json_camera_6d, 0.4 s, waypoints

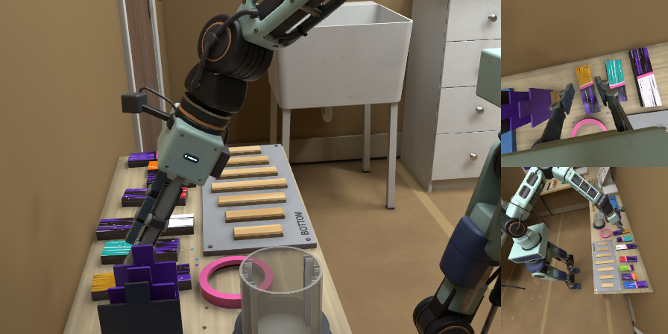R -145 99 738, -46 84 29, -15 -40 90, 50. Base. Camera 457, -4 -91 -41
{"arm": {"position": [-0.145, 0.099, 0.738], "rotation": [-0.877, -0.367, -0.311, -0.153, -0.399, 0.904], "gripper": 0.050}, "base": [0.000, 0.000, 0.000]}

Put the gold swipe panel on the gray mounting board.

{"arm": {"position": [-0.142, 0.135, 0.755], "rotation": [-0.876, -0.368, -0.312, -0.154, -0.399, 0.904], "gripper": 0.050}, "base": [0.000, 0.000, 0.000]}
